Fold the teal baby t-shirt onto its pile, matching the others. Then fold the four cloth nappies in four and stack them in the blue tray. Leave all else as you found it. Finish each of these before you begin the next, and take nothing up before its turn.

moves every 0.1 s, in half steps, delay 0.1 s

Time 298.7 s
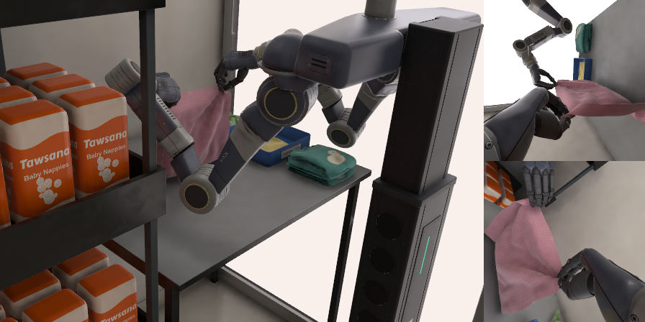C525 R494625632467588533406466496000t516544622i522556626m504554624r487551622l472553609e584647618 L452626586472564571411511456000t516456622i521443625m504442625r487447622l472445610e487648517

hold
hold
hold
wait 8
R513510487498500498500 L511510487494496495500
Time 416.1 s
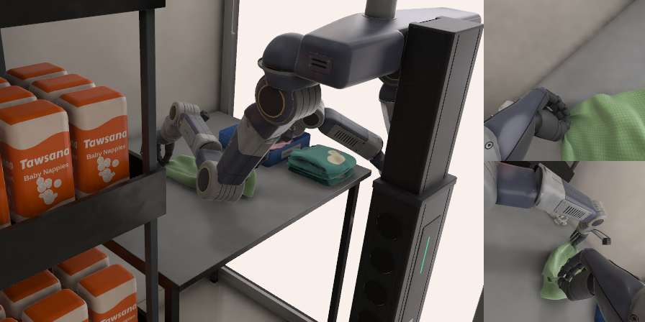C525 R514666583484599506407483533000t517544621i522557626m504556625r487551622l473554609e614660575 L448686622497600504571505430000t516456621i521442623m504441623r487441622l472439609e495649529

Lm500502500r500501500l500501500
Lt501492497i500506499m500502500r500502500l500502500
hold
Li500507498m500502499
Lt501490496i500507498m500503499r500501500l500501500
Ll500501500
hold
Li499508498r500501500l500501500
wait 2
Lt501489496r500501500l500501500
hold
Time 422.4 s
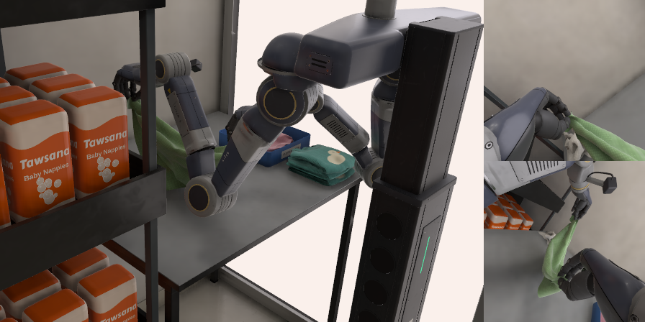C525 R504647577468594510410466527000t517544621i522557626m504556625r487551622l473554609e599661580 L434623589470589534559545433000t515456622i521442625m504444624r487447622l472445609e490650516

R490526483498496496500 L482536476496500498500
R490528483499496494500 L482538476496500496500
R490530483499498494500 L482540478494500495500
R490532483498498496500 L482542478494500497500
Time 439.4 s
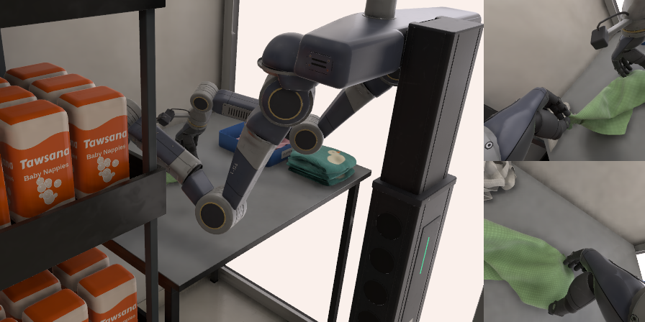C525 R469682619513597481447523581083t515498625i521595626m504596625r487596622l473596607e552642590 L427657578489596526538528412000t515455621i521442625m504444624r487447622l472445609e497654507

R490504515m500501500
R488504515i501504499
R490504515
R495504510m499500501
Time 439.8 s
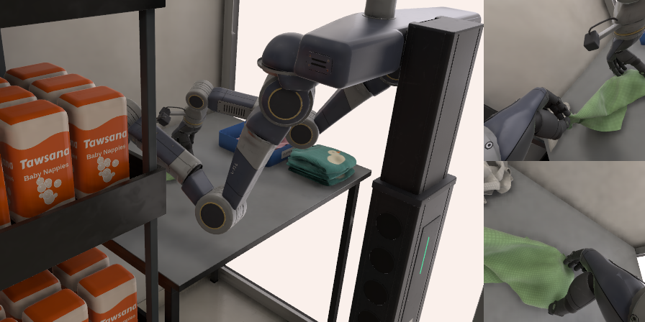C525 R465682622513597481447523581083t515498625i521596625m504596625r487596622l473596607e549639591 L426657578489596526538528412000t515455621i521442625m504444624r487447622l472445609e497654507

R502504504
Ri500504500
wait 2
R506488501502498500500i500502500m500501500r500498500l500499500
R508472503506496503500t500505500i500498500m500499499r500496500l500497501
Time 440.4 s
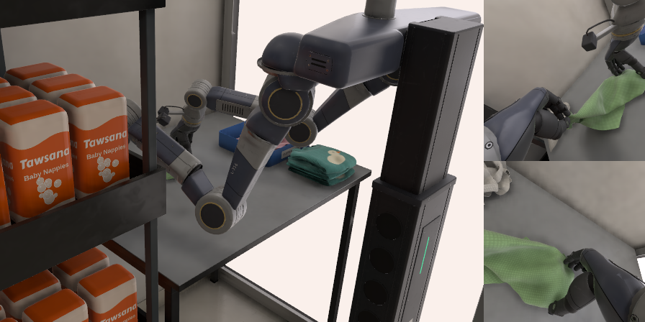C525 R465682622513597481447523581084t515498625i521597626m504596626r487596622l473596607e548637592 L426657578489596526538528412000t515455621i521442625m504444624r487447622l472445609e497654507

R510462503506494505500t500501500i500497500r501500500l500502499
R510460503506494505500t500505501m500499500r500498500l499501500 L504494500
R512464503506494505500t500498499r500502500l499505498 L512478503504506500500
R512468505506494505500t500498500i500501500m500499500r500499500l499502499 L519460510508512503500
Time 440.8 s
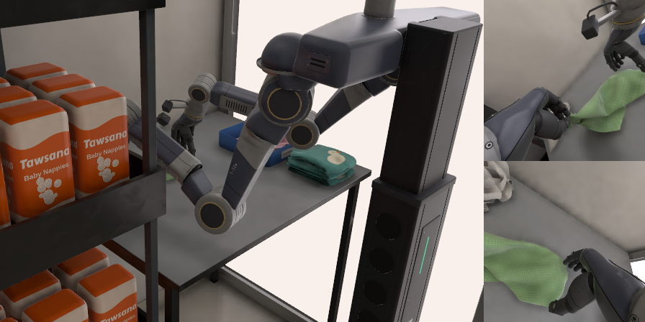C525 R466675623511598486443518580080t515500625i521595626m504595625r488594622l473593608e550639592 L426657578489596526538528412000t515455621i521442625m504444624r487447622l472445609e497654507

R513472507505494507500t500502500i500498500m500498500r500502500l500503499 L523452510508512503500
R513474507503494506500t500499500i500501500m501500500 L523450512508512503500
R515476510501494508500i500499500 L523452512510514503500
R517476512501494510500m501500500 L523452510510516503500
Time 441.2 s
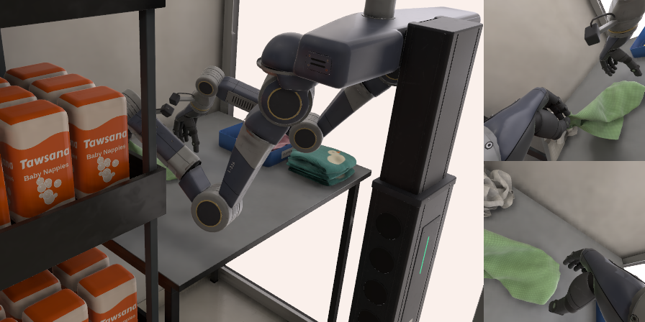C525 R468669625507599490439512578078t515501625i521595626m504594625r487595622l473595607e553642592 L430648580490594532529534411000t515455621i521442625m504444624r487447622l472445609e494653508

R523480512499494512500t500504500i500497500m500498500 L523452510508516503500
R525480514497494514500t500500499i500499500m499499500r500499500 L523452512508514501500
R525480514497494514500t500504500i500498500m499499500 L525454513510516501500
R525482516494494516500t500498500i500501500l500499500 L523454510510516501500
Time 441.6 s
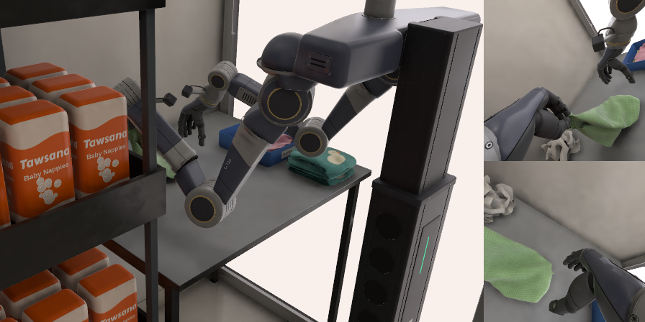C525 R472665628499599489434507575077t515502625i521593626m504593625r487595622l473596607e558645593 L435638583492592539518540410000t515455621i521442625m504444624r487447622l472445609e490651509

R526482517492494517500 L523454510508516501500
R528482517492494517500i500501500 L523454510508516501500
R526484517492492517500 L523456510508516501500
R526484519490492517500r500499500l499503499 L523456510508518501500
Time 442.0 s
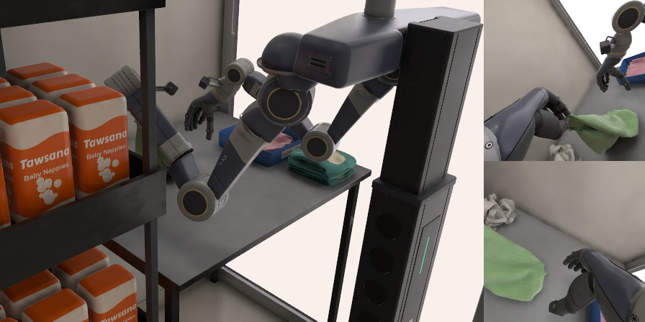C525 R476661631487598484430502572079t515500625i521594626m504593625r487594622l473592608e564649593 L440628586496589546507546412000t515455621i521442625m504444624r487447622l472445609e486648510

R525484516488494519500t500505500i500498500m500499500 L523456510508518499500
R523486516488494519500t500501500i500499500 L521456512508518499500
R521486514488494517500t500505500i500498500m500498500 L523458512508518499500
R521484514488494517500t500498500i500499500m501500500 L523456510508518499500e475480506
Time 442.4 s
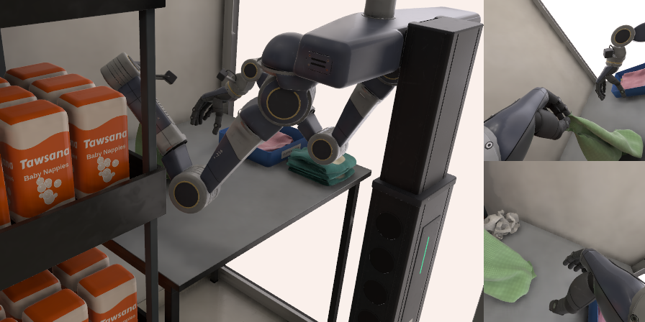C525 R481657635475594475426498568075t515503625i521593626m504593625r487594622l473594607e569651594 L444618589503586551495551414000t515455621i521442625m504444624r487447622l472445609e481645513

R519484514488492517500m500501500 L523456508508518499500
R515484512488492515500t500498500m500501500r500499500 L521458508508518499500
R513484511486492515500 L523458510508520499500
R511486509484492515500t500499500l500499500 L523458512508520499500
